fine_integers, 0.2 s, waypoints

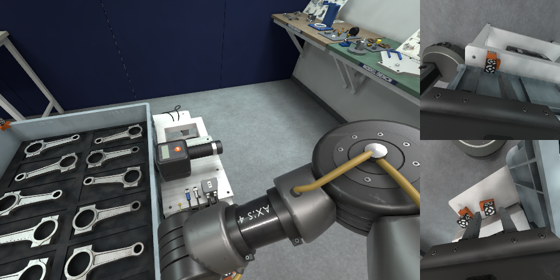R 430 -254 68, 0 0 -100, 47 89 0, 40. L 583 449 73, -4 -21 -98, 98 -20 0, 40. Base. Camera 389 -260 632, 59 -31 -75, -45 -89 1
42968,-25386,6828,7528,30490,-5,3972,58348,44941,7263,23238,18922,-2429,3981,0,0,0

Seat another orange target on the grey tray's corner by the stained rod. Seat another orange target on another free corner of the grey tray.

42887,-25350,4815,7632,30455,119,3972,58233,44351,5241,23377,18879,-2501,3981,2,0,1
